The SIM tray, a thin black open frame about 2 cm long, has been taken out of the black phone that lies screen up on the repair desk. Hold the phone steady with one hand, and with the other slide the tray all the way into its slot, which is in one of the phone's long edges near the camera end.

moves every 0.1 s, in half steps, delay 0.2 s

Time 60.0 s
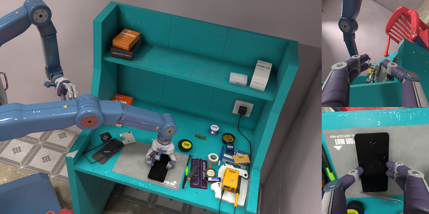C541 R526794490497600499404497528051t500464645i512532647m488532647e452704468 L425758541550500413467593482030t500524645i512477646m488477646e383677588

R469508490
hold
R467506489499500502500 L498498499
R469504490
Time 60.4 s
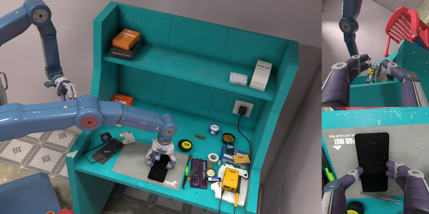C541 R526794490497600499404498529051t500464645i512532647m488532647e452704469 L425758541550500413467593482030t500524645i512477646m488477646e383676588

hold
hold
hold
hold
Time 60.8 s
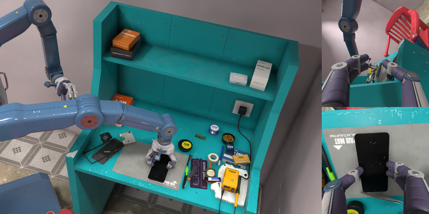C541 R527794490498600499404498528051t500464645i512532647m488532647e452703469 L425758541550500413467593482030t500524645i512477646m488477646e383676588

Ri500488497m500488497
R472502489t500511498i500492498m500492498
Rt500499500i500504500m500504500
Rt500487500i500515500m500515500
R469502490t500484500i500518500m500518500
Rt500484500
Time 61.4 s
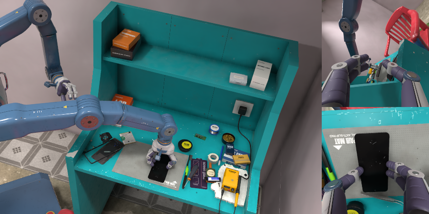C541 R527794490497600499404498528052t500464645i512533647m488533647e452704469 L425758541550500413467593482030t500524645i512477646m488477646e383676588

Rt500493500
Rt500499500
Rt500501500
hold
